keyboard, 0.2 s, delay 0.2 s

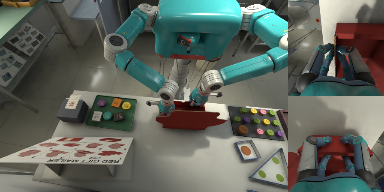R 89 695 312, 2 100 -5, 75 2 67, 27, tips 0 -23 121, 23 0 121, 0 17 120, -16 0 120. L 251 681 367, -9 100 4, 66 9 -74, 0, tips 0 6 122, 7 0 123, 0 -8 122, -7 0 122. Base. Camera 732, -3 85 52, 100 4 0

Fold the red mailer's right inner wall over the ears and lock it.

R> a1 l1 x27 thumb 0 1 0 index -1 0 -1 middle 0 1 0 ring 0 -1 0 L> x1 index 0 0 -1 middle 0 0 -1 ring 0 0 -1
